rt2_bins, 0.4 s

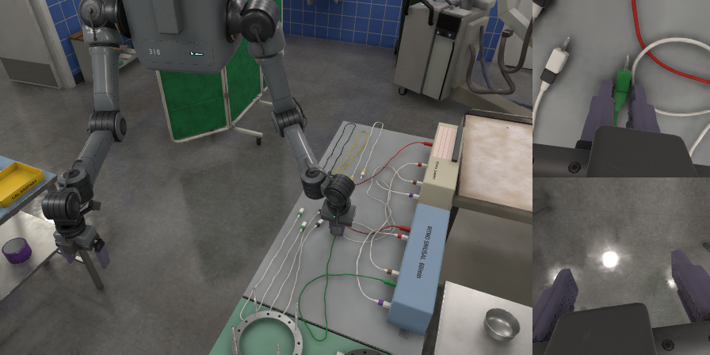R 585 -149 101, 0 0 -100, 0 -100 0, 94. L 284 525 18, -18 4 -98, 20 98 0, 18. Base. Camera 1196 503 996, -75 -17 -65, -19 98 -3

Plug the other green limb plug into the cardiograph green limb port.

0 128 128 128 128 128 128 0 128 128 129 128 128 128 254 128 128 128
